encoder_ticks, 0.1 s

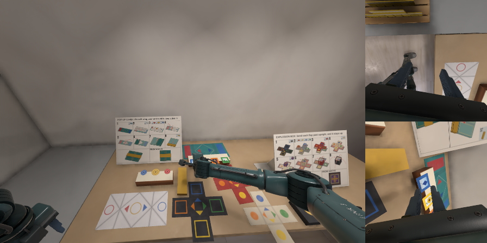R joints 58 28 -87 87 12 -60 -10, 599 -111 884, 75 0 -67, 67 2 75, 22. L joints 85 97 -108 131 -105 71 112, 271 382 942, 0 -1 -100, 96 -26 1, 65. Torso joints 479. Base. Camera 120 -6 1432, 86 -6 -50, -6 -100 0
2705,2365,1055,3034,2189,1366,1932,22,3010,3147,814,3541,848,2860,3318,65,479,0,0,2048

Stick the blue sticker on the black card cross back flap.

2703,2365,1056,3034,2190,1366,1934,22,3010,3147,814,3540,848,2860,3317,65,479,0,0,2048
